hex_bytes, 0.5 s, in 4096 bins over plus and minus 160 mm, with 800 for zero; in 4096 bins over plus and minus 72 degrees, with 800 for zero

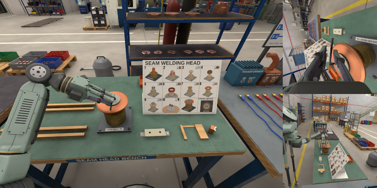R -137 345 373, 87 50 3, -50 87 -3, 20. Base. Head -4 40. Camera 538, 0 64 77, 100 0 0

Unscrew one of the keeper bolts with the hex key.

7DA82B6EB6507FD801D55800800800800800
